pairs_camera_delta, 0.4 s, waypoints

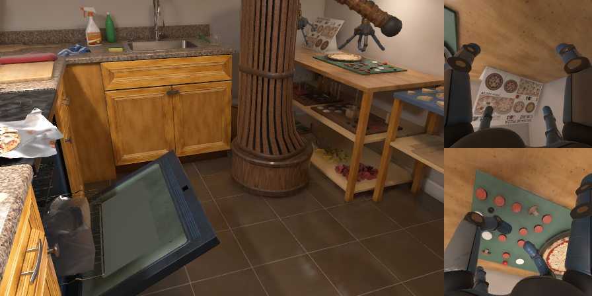R 960 -670 2409, 0 90 43, 10 -43 90, 41, tips 0 -30 163, 144 0 159, 0 30 163, -144 0 160. L 667 -934 2896, 36 53 77, -91 38 16, 195, tips 0 110 179, 110 0 179, 0 -110 179, -110 0 179. Base. Camera 1353, 0 -90 -43

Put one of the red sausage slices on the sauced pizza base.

R: position x=+0 y=+9 z=+4 grip=+1 thumb thumb_x=+0 thumb_y=+0 thumb_z=+0 index index_x=+4 index_y=+0 index_z=-3 middle middle_x=+0 middle_y=+0 middle_z=+0 ring ring_x=-4 ring_y=+0 ring_z=-4 | L: position x=+0 y=+9 z=+4 rotation rx=-0.1 ry=-0.1 rz=-0.1 | base forward=+0 left=+0 turn_left=+0.0
